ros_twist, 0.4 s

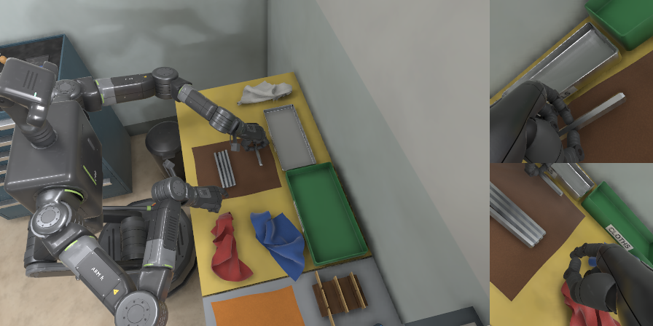R 417 -172 78, -8 -1 -100, 99 14 -8, 0, tips 33 78 95, 29 110 121, 5 40 64, -10 37 59, -22 37 55. L 626 36 24, 0 0 -100, -100 -1 0, 2, tips 18 -34 107, 19 -57 107, 6 -45 63, -10 -42 56, -22 -42 51. Base. Camera 488 -621 1037, 7 51 -86, 97 -23 -6

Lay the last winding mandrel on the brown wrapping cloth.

right_twist: {linear: {x: 0.000, y: 0.000, z: 0.000}, angular: {x: 0.00, y: 0.00, z: 0.00}}
right_gripper: {position: 0.000}
right_thumb: {thumb_x: 0.000, thumb_y: 0.000, thumb_z: 0.000}
right_index: {index_x: 0.000, index_y: 0.000, index_z: 0.000}
right_middle: {middle_x: 0.000, middle_y: 0.000, middle_z: 0.000}
right_ring: {ring_x: 0.000, ring_y: 0.000, ring_z: 0.000}
right_little: {little_x: 0.000, little_y: 0.000, little_z: 0.000}
left_twist: {linear: {x: -0.020, y: -0.007, z: 0.009}, angular: {x: 0.00, y: 0.00, z: 0.00}}
left_gripper: {position: 0.000}
left_thumb: {thumb_x: 0.000, thumb_y: 0.000, thumb_z: 0.000}
left_index: {index_x: 0.000, index_y: 0.000, index_z: 0.000}
left_middle: {middle_x: 0.000, middle_y: 0.000, middle_z: 0.000}
left_ring: {ring_x: 0.000, ring_y: 0.000, ring_z: 0.000}
left_little: {little_x: 0.000, little_y: 0.000, little_z: 0.000}
cmd_vel: {linear: {x: 0.000, y: 0.000}, angular: {z: 0.000}}
